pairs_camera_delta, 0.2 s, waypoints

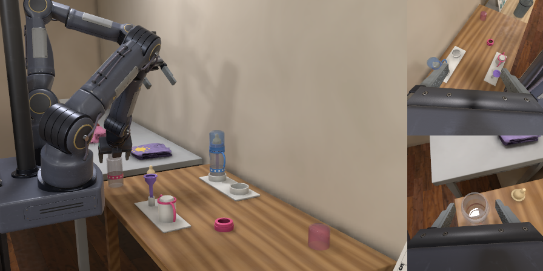R -330 83 1779, -20 54 82, 95 -9 29, 84. L -148 -181 1658, 55 78 -29, -65 19 -74, 110. Base. Camera 595, -2 -97 -23

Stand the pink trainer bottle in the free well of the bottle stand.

R: position x=-3 y=+26 z=+19 rotation rx=-0.2 ry=+0.5 rz=+0.5 grip=-32 | L: position x=+0 y=+0 z=+0 rotation rx=+0.1 ry=+0.4 rz=-0.4 | base forward=+0 left=+0 turn_left=+0.0
